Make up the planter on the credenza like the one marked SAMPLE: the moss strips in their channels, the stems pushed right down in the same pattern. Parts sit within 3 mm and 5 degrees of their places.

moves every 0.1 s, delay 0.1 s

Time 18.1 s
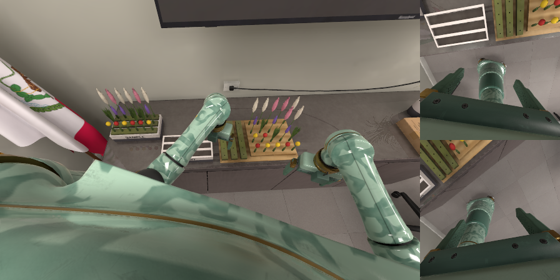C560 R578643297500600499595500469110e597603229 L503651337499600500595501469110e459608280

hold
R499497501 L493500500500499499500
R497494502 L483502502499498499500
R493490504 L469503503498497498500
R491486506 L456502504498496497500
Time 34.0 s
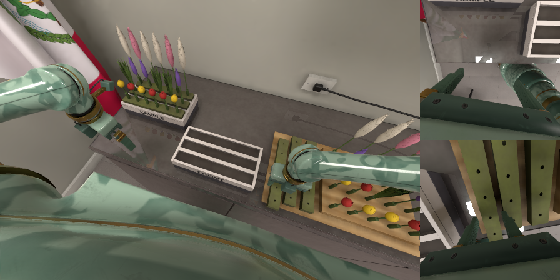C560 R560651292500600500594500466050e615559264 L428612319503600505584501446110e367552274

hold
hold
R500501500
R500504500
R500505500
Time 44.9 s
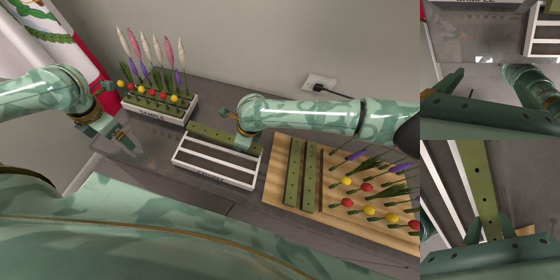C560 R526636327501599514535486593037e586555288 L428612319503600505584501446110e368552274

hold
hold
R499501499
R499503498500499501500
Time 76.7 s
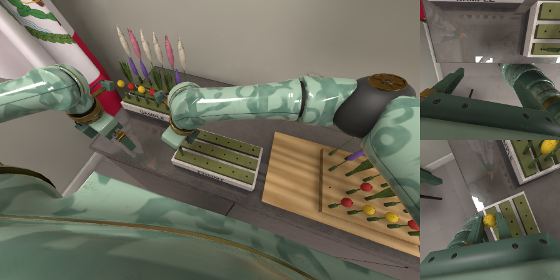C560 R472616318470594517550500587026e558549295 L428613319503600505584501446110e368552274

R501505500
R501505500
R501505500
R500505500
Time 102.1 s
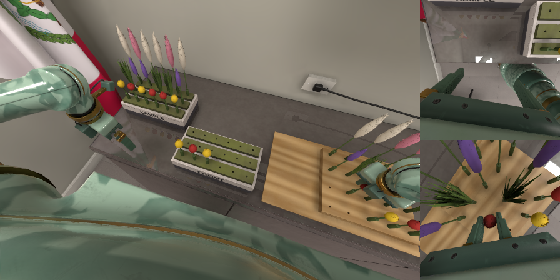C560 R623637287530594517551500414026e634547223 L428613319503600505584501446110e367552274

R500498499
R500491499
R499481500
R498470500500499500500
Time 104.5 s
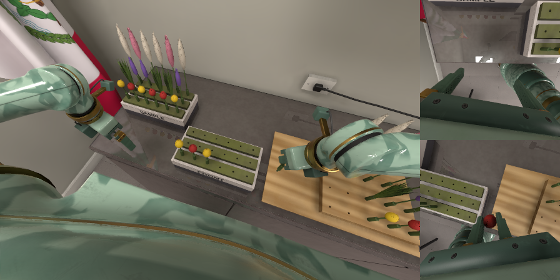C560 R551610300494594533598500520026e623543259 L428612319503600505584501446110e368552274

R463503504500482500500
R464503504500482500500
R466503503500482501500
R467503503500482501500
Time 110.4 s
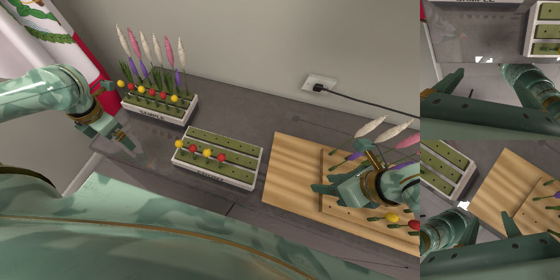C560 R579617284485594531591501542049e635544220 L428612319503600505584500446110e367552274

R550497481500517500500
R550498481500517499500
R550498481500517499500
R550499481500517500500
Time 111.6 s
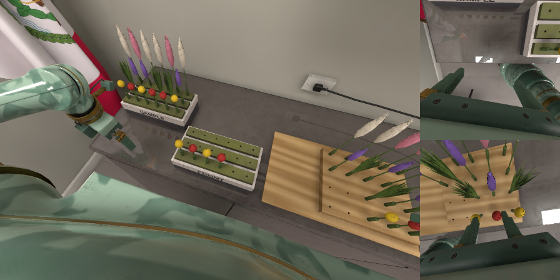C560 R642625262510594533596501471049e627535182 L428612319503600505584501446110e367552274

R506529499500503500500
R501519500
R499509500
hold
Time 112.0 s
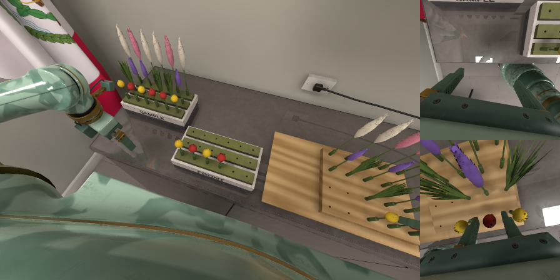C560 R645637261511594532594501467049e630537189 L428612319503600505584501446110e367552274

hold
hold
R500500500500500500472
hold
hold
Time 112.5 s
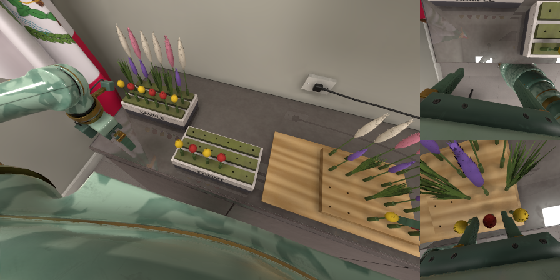C560 R645637261511594532594501467048e630537190 L428612319503600505584501446110e367552274

R499499500
hold
R499493500
R499484500
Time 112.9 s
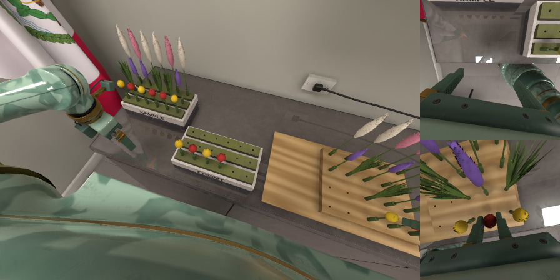C560 R644637261511594532594500467026e630537190 L428612319503600505584501446110e367552274

R499471501500500500500e493496482
R498458503e490496479
R492454510500497500500e493496486
R484457520500492500500e498498496
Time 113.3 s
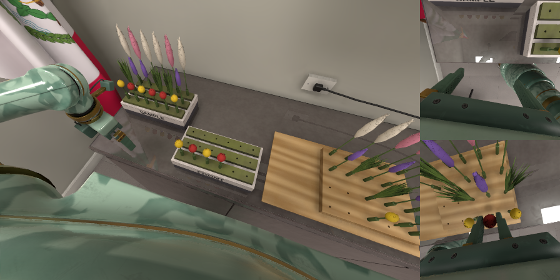C560 R644624262511594532594500467026e627536183 L428612319503600505584501446110e367552274

R475463527500488500500
R465472530500486500500
R457480529500484500500
R450488525500482500500
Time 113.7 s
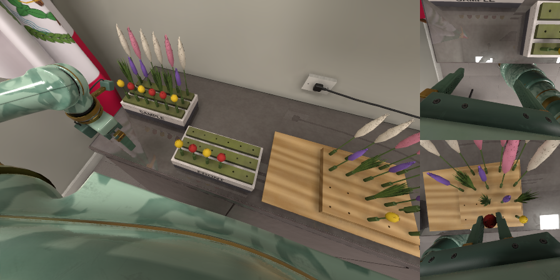C560 R633608272506594534598500482026e628535185 L428612319503600505584501446110e367552274

R446494520500482500500
R445498516500482501500
R445501513500482501500
R444503511500482500500
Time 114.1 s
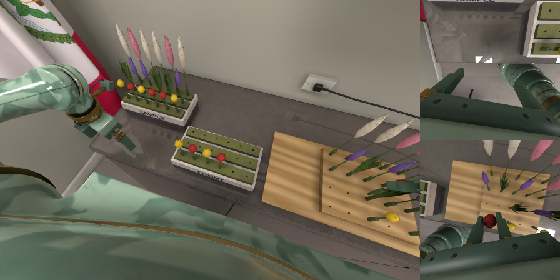C560 R611605282497594534600500509026e632536195 L428612319503600505584501446110e367552274

R444504510500483500500
R444504510500483500500e505506545
R445504510500483500500
R446504511500483501500
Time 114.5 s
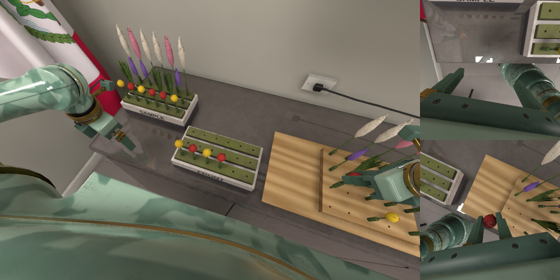C560 R586607286488594532593500536026e635540212 L428612319503600505584501446110e367552274

R444506511500482501500
R445505512500482500500
R445505513500482500500
R446506513500482501500
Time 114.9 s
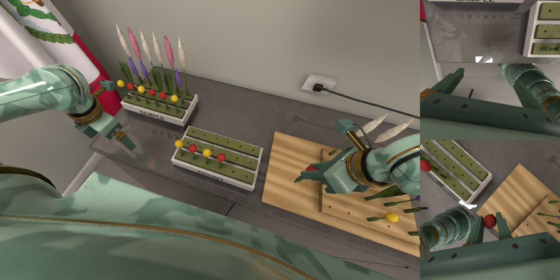C560 R561609291480594527580500560026e632545238 L428612319503600505584501446110e367552274

R447507513500483501500e473508554
R447507513500483500500
R448508513501484500500
R449508513501487501500
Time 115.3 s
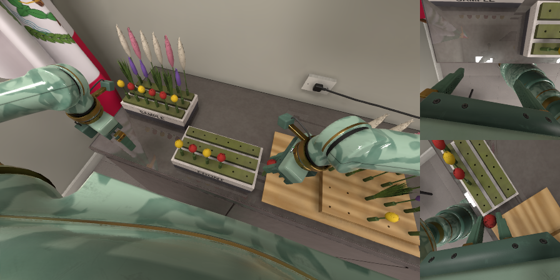C560 R537612297474594520562500579026e619549263 L428612319503600505584501446110e367552274

R459506510500492501500
R472504506500496500500
R486502503
R495500501
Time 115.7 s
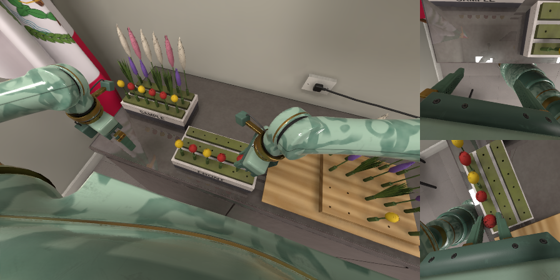C560 R519615301471594517550500587026e605552277 L428612319503600505584501446110e368552274

hold
hold
hold
R501501500
R501503500
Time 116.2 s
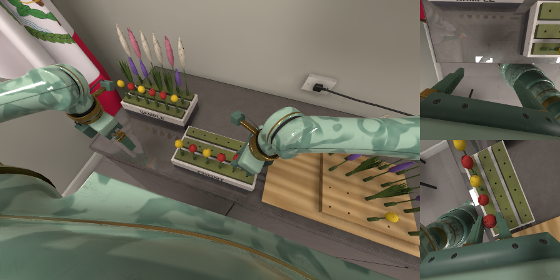C560 R518615302471594517550500587026e604553278 L428612319503600505584501446110e368552274

R500504499
R500504499
R500505500
R500506500
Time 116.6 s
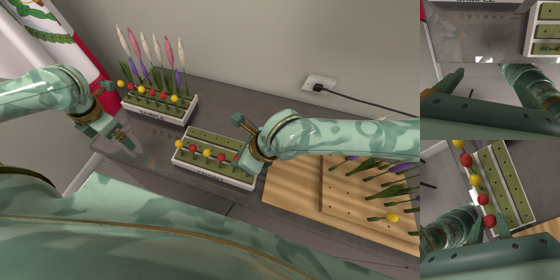C560 R518617302471594517550500587026e604554277 L428612319503600505584501446110e367552274

R500505500
R500505500
R500505500
R501505499
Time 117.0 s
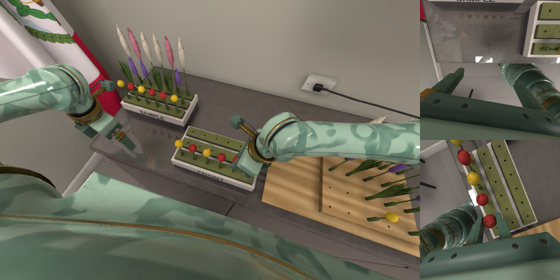C560 R518620302471594517550500587026e604556277 L428612319503600505584501446110e368552274

R501505499
R500505500
R500505500
R500504500
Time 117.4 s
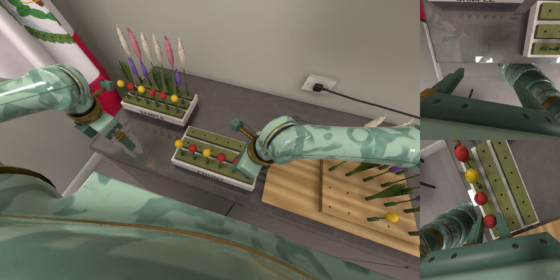C560 R518622302471594517550500587026e604557276 L428612319503600505584501446110e367552274

R500503500
R500500500
hold
hold
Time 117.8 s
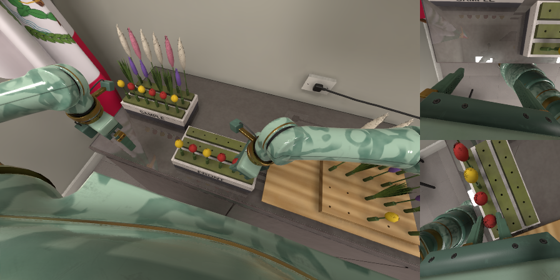C560 R518623302471594517550500587026e604558276 L428612319503600505584501446110e368552274

hold
hold
hold
R500500500500500500523
hold
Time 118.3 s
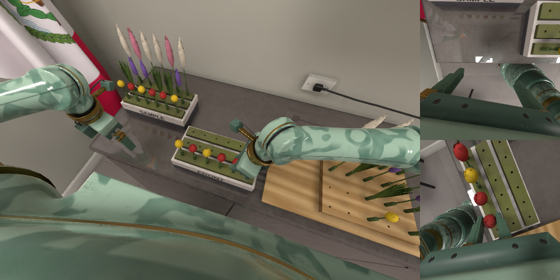C560 R518623302471594517550500587027e604558276 L428612319503600505584501446110e368552274

hold
hold
R503499498
R511498493
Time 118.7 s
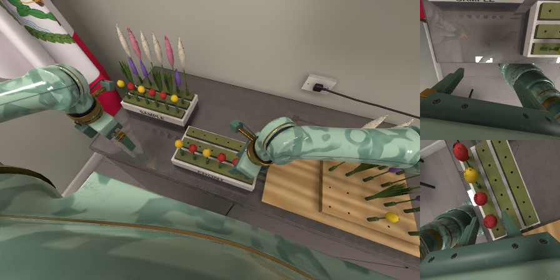C560 R518623302471594517550500587049e604558276 L428612319503600505584501446110e368552274

R523498489500504500500
R539497486500510500500
R549496485500514500500
R554494488500517500500
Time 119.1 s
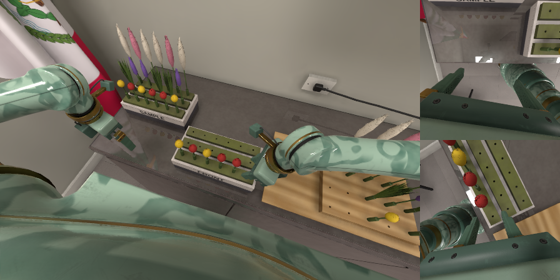C560 R531622297472594520558500581049e612557268 L428612319503600505584500446110e368552274

R555492490500518500500
R555491490500518500500
R556492489500519500500
R555494487500519500500
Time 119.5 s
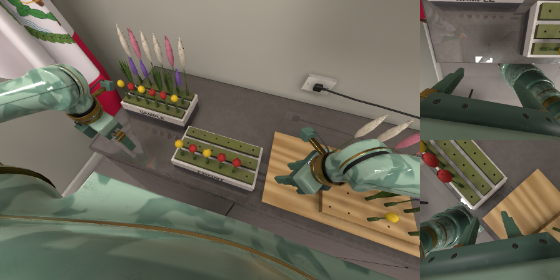C560 R555618292478594527578500563049e628551247 L428612319503600505584500446110e367552274

R555496484500519500500
R553498481500518500500
R553500479500518500500
R553501478499518499500
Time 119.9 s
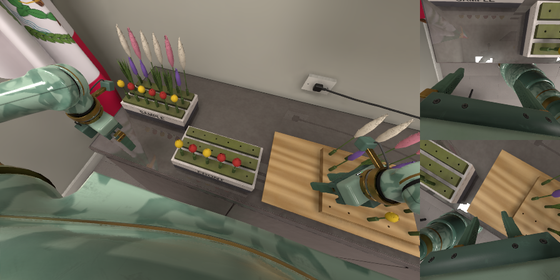C560 R582617284487594533594501534049e635543214 L428612319503600505584500446110e367552274

R553502479499519499500
R553502479500519500500
R553503479500518500500
R554503480500519500500
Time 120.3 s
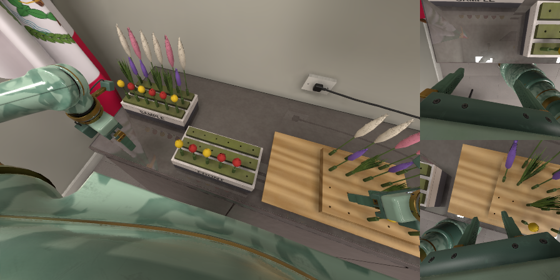C560 R603618276496594534599500510049e633538198 L428612319503600505584500446110e367552274

R552506482500518500500e492495475
R547513485500517500500
R539522488500515499500
R526531492500510499500
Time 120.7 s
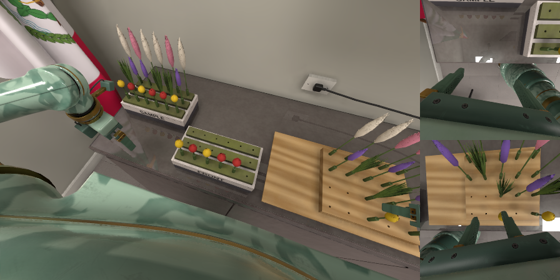C560 R625622268505594534599501483049e629535187 L428612319503600505584501446110e367552274

R514534496500506500500
R505528498
R500519499
R499508499
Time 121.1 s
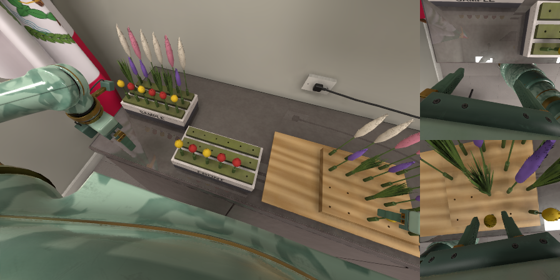C560 R630635266508594533597501475049e631537192 L428612319503600505584501446110e367552274

hold
R500499500
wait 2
R500500500500501500472
hold
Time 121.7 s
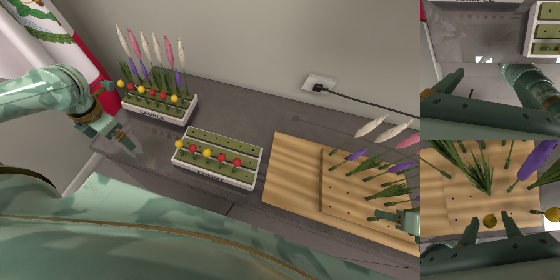C560 R630637266508594533597500475049e631538193 L428612319503600505584501446110e367552274

hold
hold
R500499500
R500492500
R500482500
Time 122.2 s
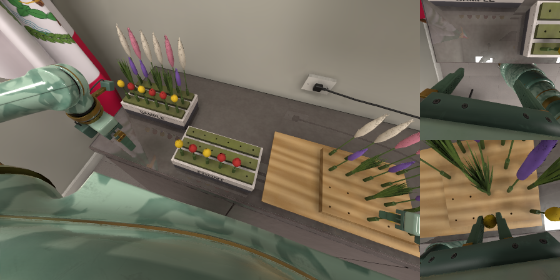C560 R630637266508594533597500475026e631538193 L428612319503600505584501446110e367552274

R498473500500499500500
R496466501500498500500
R486466506500493500500
R474469511500488500500
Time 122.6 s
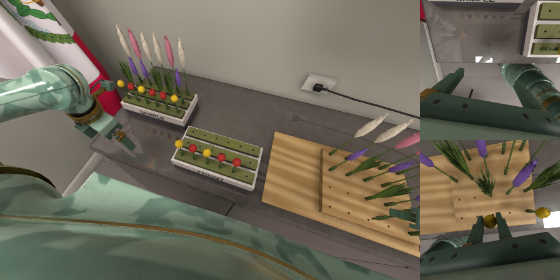C560 R630626267508594533597500476026e629535187 L428612319503600505584501446110e367552274

R465476515500484500500
R460482517500482500500
R455488518500481500500
R452493518500482500500
